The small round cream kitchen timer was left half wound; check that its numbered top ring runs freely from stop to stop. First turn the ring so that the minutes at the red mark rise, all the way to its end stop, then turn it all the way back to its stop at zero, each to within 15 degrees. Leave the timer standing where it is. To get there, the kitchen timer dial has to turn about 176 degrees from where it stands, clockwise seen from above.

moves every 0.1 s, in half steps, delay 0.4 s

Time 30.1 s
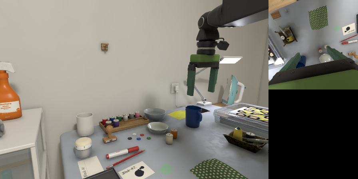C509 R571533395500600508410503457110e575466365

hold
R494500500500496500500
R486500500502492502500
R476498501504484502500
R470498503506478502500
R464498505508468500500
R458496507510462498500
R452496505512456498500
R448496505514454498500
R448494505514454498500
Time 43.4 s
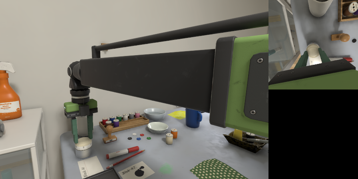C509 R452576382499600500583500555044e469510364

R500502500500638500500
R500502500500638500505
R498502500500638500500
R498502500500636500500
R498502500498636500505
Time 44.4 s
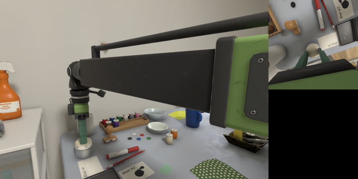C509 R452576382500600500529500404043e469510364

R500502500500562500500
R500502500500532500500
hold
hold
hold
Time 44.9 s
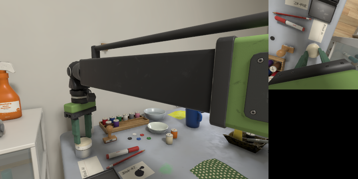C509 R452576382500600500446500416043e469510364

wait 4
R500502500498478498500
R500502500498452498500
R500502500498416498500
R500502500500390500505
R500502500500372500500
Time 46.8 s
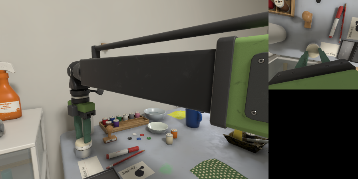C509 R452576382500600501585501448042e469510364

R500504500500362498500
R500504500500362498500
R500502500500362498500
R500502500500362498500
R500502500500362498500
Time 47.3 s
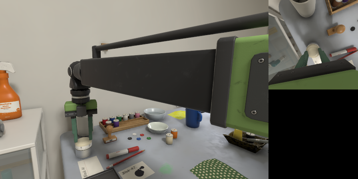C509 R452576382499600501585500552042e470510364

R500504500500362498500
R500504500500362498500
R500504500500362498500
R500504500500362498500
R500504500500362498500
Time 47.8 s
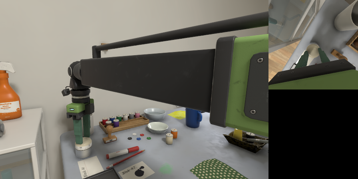C509 R452576382499600500512500599042e470510364

R500504500500362498500
R500504500500362500500
R500504500500362500500
R500504500500362500500
R500504500500366500500
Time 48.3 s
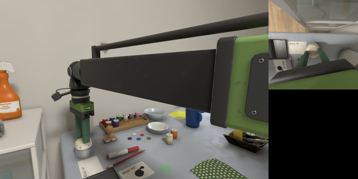C509 R452576382500600500417500556042e469510365

R500504500500386500500
R500504500500410500500
R500504500500444500500
hold
R500504500498490498500
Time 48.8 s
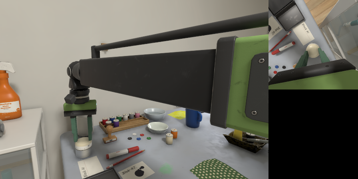C509 R452576382500600500404500471042e469510364

hold
hold
hold
R500504500498500500532
hold
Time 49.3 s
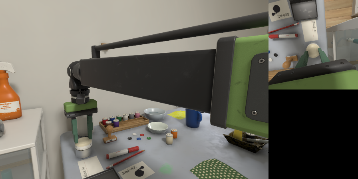C509 R452576382500600501418500442042e469510364

hold
R500496500
R500496500
hold
hold
R500498500502500500500
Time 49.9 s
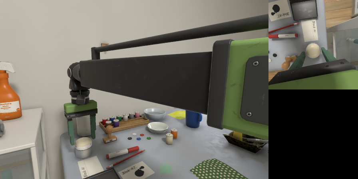C509 R452577382500600500418500442074e470510364

R498498502504500504500
R498498502508500508500
R496496502514500514500
R494494504522500520500
R492488506527502525500
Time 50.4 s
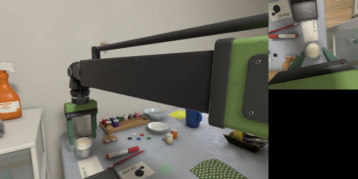C509 R452577382500600500418500442074e470510364

R492482508531502529500
R494476506531502531500
R496468504531502531500
R496462502531500531536
R498456502531500531500
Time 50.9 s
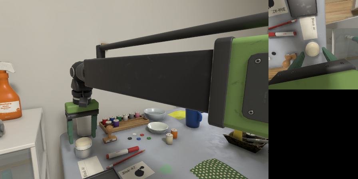C509 R451576383489599511418498442074e476510357

R500450500533502531500
R502444498533502531500
R504438494533502531500
R508434492531500531500
R510434490529500529500
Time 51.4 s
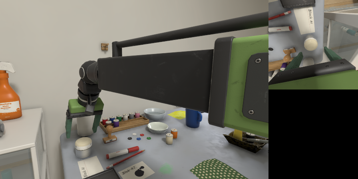C509 R450569384468589533419492442096e489510344

R512438490525500527500
R510446490520502522500
R508458492516502518500
R506470494512500512500
hold
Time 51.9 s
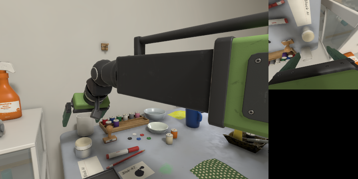C509 R452555382450568553421487440110e504510328

hold
hold
hold
hold
hold
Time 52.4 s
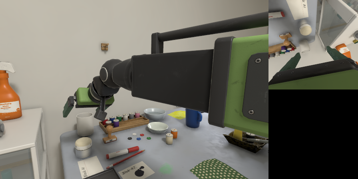C509 R453548381444558559422485439110e508510324

hold
hold
hold
hold
hold
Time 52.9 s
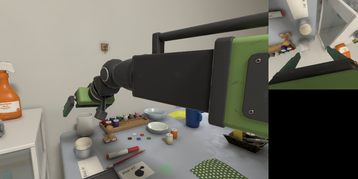C509 R453548381443557559422485439110e508510324

hold
hold
hold
hold
hold
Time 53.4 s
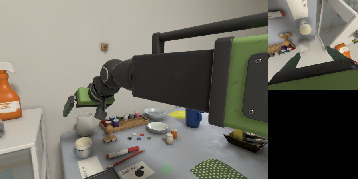C509 R453548381443558559422485439110e508510324

hold
hold
hold
hold
hold
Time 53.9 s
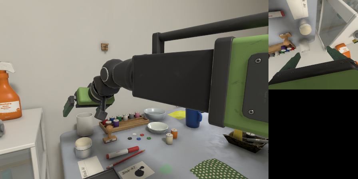C509 R453548381443558559422485439110e508510324

done
